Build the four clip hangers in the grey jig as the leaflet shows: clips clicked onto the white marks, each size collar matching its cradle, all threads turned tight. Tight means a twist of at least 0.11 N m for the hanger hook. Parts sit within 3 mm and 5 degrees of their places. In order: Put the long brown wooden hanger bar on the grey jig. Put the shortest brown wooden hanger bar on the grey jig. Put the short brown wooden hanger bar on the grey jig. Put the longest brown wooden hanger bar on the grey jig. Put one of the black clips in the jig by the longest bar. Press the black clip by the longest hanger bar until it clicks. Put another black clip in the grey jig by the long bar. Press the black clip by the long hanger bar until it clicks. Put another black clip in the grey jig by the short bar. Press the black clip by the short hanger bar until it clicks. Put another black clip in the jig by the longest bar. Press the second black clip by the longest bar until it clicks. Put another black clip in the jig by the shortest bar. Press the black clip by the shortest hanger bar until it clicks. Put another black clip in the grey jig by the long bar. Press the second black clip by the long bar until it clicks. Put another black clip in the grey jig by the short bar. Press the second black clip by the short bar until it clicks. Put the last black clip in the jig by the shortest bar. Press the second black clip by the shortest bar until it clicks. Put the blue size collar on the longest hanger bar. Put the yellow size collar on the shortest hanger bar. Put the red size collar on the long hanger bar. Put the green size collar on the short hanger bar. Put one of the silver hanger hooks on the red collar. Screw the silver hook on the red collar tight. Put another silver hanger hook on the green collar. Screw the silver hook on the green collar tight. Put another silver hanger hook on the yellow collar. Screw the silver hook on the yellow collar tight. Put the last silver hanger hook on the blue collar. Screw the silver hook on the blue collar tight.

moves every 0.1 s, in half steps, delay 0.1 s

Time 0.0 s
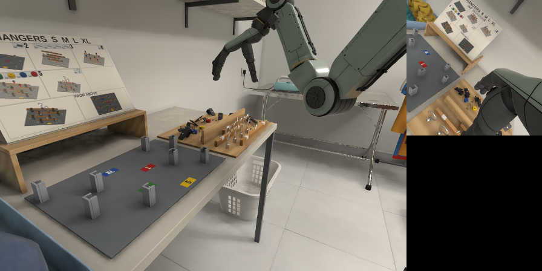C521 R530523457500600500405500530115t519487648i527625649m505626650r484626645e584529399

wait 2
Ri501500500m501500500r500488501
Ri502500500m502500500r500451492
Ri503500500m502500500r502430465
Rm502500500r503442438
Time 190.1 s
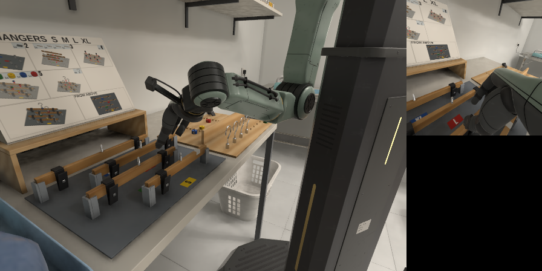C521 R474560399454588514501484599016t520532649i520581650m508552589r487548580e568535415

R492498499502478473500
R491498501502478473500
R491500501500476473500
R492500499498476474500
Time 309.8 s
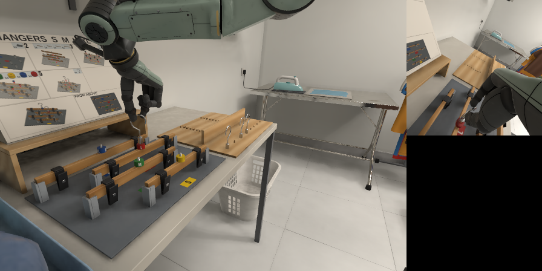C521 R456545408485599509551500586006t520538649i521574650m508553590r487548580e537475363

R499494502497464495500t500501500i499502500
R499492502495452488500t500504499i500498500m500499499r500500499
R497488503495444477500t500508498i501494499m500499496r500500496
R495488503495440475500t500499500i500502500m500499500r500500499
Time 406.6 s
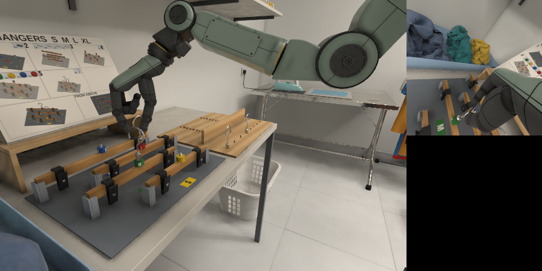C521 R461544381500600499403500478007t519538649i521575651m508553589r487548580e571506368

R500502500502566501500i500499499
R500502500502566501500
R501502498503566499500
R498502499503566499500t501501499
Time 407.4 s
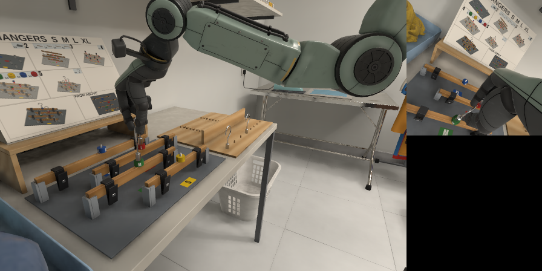C521 R462545381499600498434501575007t520538648i521574650m508553589r487548580e569506356

R499500497501578496500
R498500499501578496500
R500500500501576496500i499500500
R500500500501568498500
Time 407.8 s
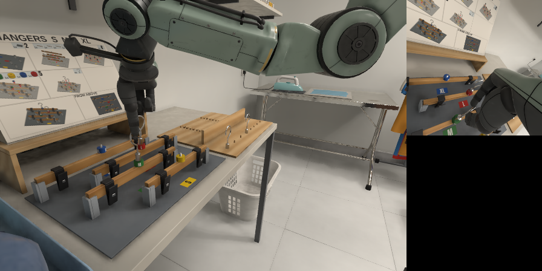C521 R461545381499600499486501599007t520538648i521574650m508553589r487548580e556497353

R500500500501560498500
R500500500501554498500
R500498500501546498500
R502498501499540497500
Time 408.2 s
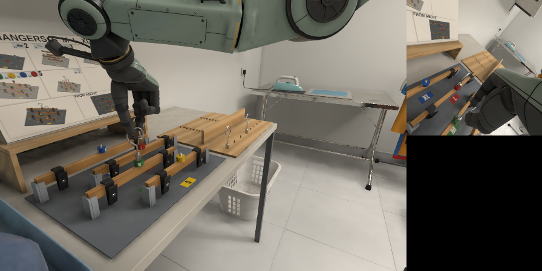C521 R461545381499600499533501594007t520538648i521575650m508553589r487548580e542483352

R502498501499528497500
R500498500501512498500
Rt500501501i500499500
R500498500
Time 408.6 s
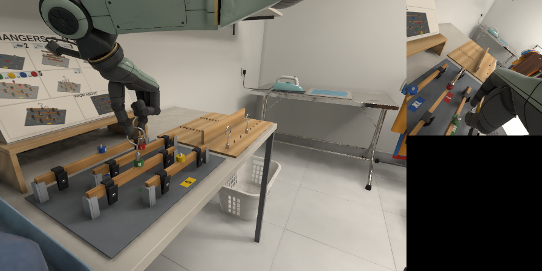C521 R462545381500600500552500585007t520538648i521575650m508553589r487548580e534472353

hold
R499498502500490500500
R499496502500476500500
R502496501500468500500
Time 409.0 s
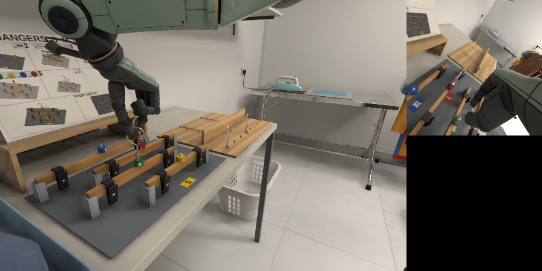C521 R461545381500600500549500587006t519538649i521574650m508553589r487548580e535473352

R504494499500462500500t500500499
R503492499499454502500
R500492500499448502500i500501500
R500492500502442501500t500499500
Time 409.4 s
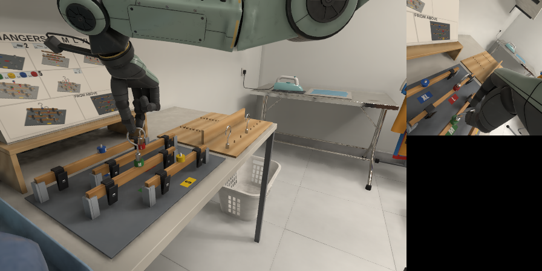C521 R462544381500600499527501596005t520539649i521574650m508553589r487548580e545487352

R500490500502434501500
R502490501500430500500
R501490503499428502500
R499492502499426502500
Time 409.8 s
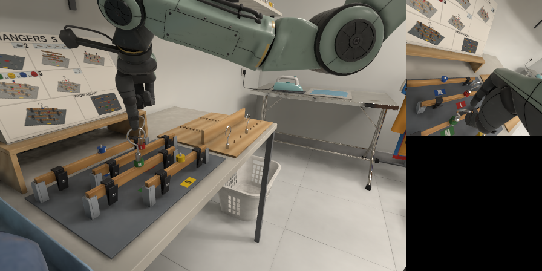C521 R462541381501600500473501596006t520538649i521574650m508553589r487548580e558499353

R500496500499428502500
R500500500499430502500
R500500500499430502500
R499500502499432502500
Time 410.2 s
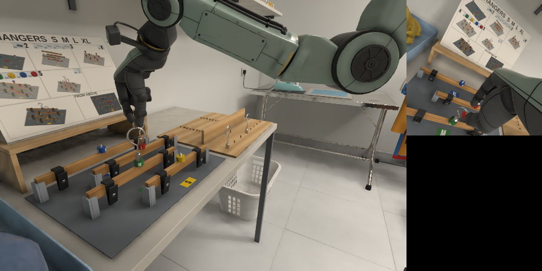C521 R462540381500600500426500568006t520538649i521575650m508553589r487548580e569506357

R499500502497432501500
R500502500498432499500
R500502500498434499500
R499500502497434501500
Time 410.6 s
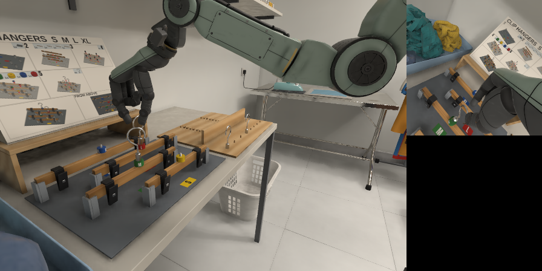C521 R462540381500600501404500528006t520538649i521575650m508553589r487548580e573508363

R499500502497432501500
R498500499498430499500
R498500499496430499500
R500500500496428499500
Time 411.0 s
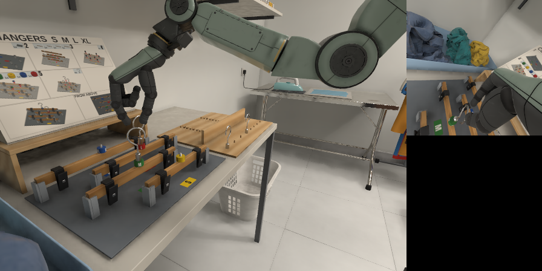C521 R462540381499600501405500470006t520538649i521575650m508553589r487548580e569504369

R499500502498426499500
R500500500498426499500
R500498500499430497500
R500500500499436497500
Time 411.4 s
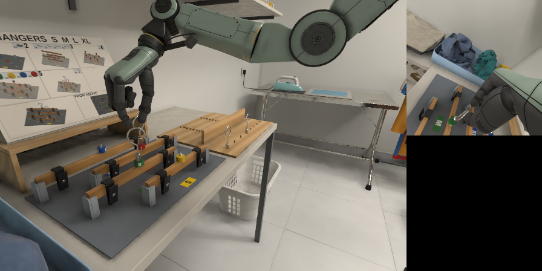C521 R461540381499600501430500429006t520538649i521575650m508553589r487548580e557494377

R500506500498446499500
R500514500498454499500
R501516498501472498500
R500516500501502498500
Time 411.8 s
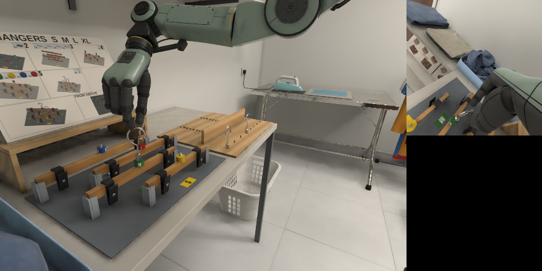C521 R461542381499600499473499404006t520538649i521575650m508553589r487548580e545480382

R500514500500530500500
R502508501500548500500
R502502501500556500500
R502500501500562500500
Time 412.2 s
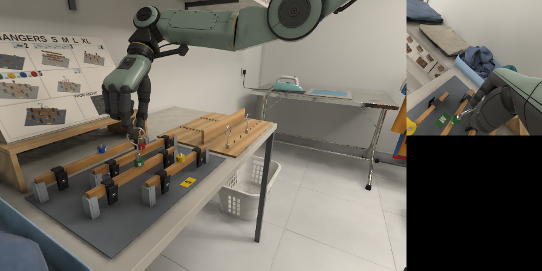C521 R461545381500600500457500410006t520538649i521575650m508553589r487548580e550486380

R500502500500570500500
R501502498499572502500i500499500
R501502498501572503500
R500502500502570501500
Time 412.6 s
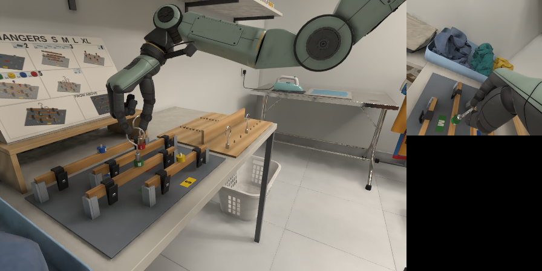C521 R461545381501600499422500437007t519538649i521575650m508553589r487548580e563500374

R500502500500568500500t500501500
R500502500500566500500
R500502500502566501500
R502502501503566499500
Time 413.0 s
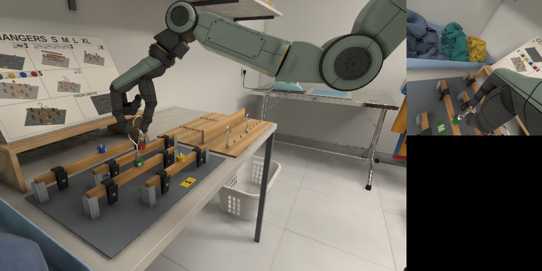C521 R461545381500600499400500491007t519538649i521575650m508553589r487548580e572507367

R500502500503566499500
R500502500503566499500
R500502500500566500500
R500500500500564500500
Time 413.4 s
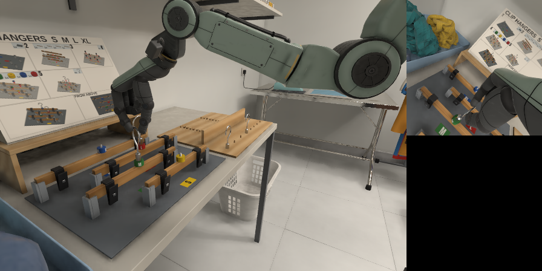C521 R462545381500600499409500541006t519538649i521574650m508553589r487548580e574509360

R500500500503566499500
R500502500503570499500
R500502500501572498500i499499499
R501500498501574498500
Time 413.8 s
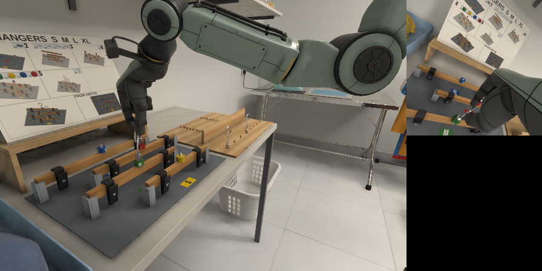C521 R462545381499600499435500576006t519538649i521574650m508553589r487548580e568506356

R498500499501576498500t501500500
R498500499501576498500
R501500498499572497500i499500500
R501500498499564497500
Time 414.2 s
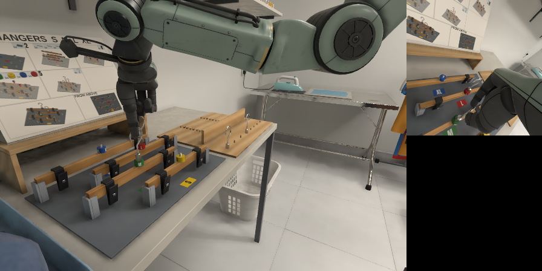C521 R462545381499600500494500600006t519538649i521574650m508553589r487548580e554496352

R498500499499558497500
R500498500499550497500
R500498500499542497500
R500498500501532498500i499500501
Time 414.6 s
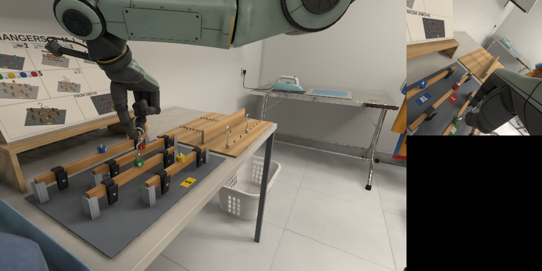C521 R462545381499600500538501592007t519538649i521574650m508553589r487548580e540481352

R500498500500518500500
hold
hold
R500498500499484497500
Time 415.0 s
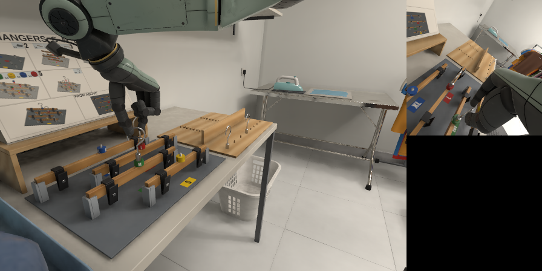C521 R462545381499600500552500585007t519538649i521575651m508553589r487548580e534472353

R500496500499468497500i500500499
R503494499500460500500
R502492501500456500500
R502492501500452500500
